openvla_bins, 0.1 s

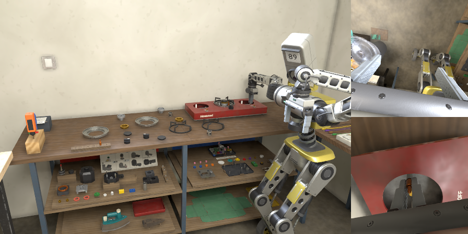R 615 -127 2385, 0 93 36, 32 34 -88, 10. L 490 30 1188, -1 94 35, -26 -34 90, 110. Base. Camera 789, 1 -94 -35

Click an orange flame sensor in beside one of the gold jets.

128 128 128 128 128 129 52 128 128 128 128 128 128 255 128 128 128
